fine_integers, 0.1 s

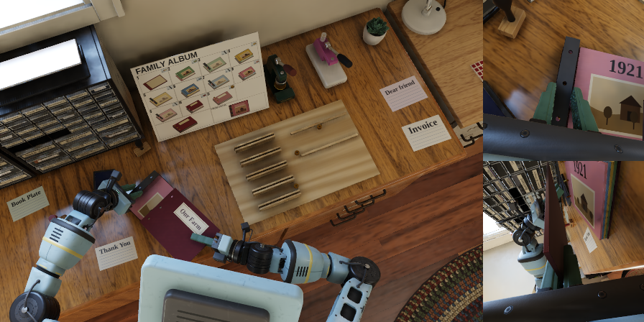R 485 -8 113, 51 84 -18, -16 -12 -98, 4. L 692 162 56, 32 -48 -82, -84 -55 0, 23. Base. Camera 254 -102 1435, 32 -7 -95, -22 -98 0
48519,-814,11338,-16816,5471,-3446,367,69188,16178,5641,24179,-13066,7707,2310,0,0,0

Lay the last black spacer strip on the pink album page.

48517,-802,11365,-16799,5458,-3455,0,69026,15916,4836,24107,-13012,7732,1727,-1,-5,0
